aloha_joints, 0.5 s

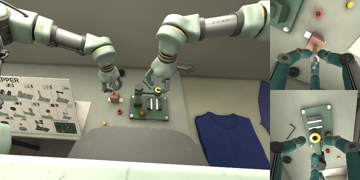R joints 101 27 -105 115 -113 91 100, 426 -85 214, 0 0 -100, -76 65 0, 44, tips 0 -30 147, 26 15 147, -26 15 147. L joints 100 28 -123 109 -110 71 -152, 458 137 124, 1 0 -100, -86 51 -1, 16, tips 0 16 146, 15 -9 146, -13 -7 146. Torso joints 491. Base. Head 3 56. Camera 99 4 654, 55 3 -83, 5 -100 0
[1.751, 0.494, -2.151, 1.903, -1.928, 1.232, -2.651, 0.11, 0.000, 0.016, 0.146, 0.015, -0.009, 0.146, -0.013, -0.007, 0.146, 1.766, 0.466, -1.835, 2.015, -1.966, 1.594, 1.753, 0.31, 0.000, -0.030, 0.147, 0.026, 0.015, 0.147, -0.026, 0.015, 0.147, 0.491, 0.000, 0.000, 0.000, 0.051, 0.978]

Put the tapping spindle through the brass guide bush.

[1.799, 0.504, -2.136, 1.923, -1.892, 1.263, -2.673, 0.01, 0.000, 0.007, 0.142, 0.003, -0.002, 0.140, -0.001, 0.000, 0.139, 1.766, 0.466, -1.835, 2.016, -1.967, 1.594, 1.754, 0.31, 0.000, -0.031, 0.147, 0.026, 0.016, 0.147, -0.026, 0.015, 0.147, 0.491, 0.000, 0.000, 0.000, 0.050, 0.978]
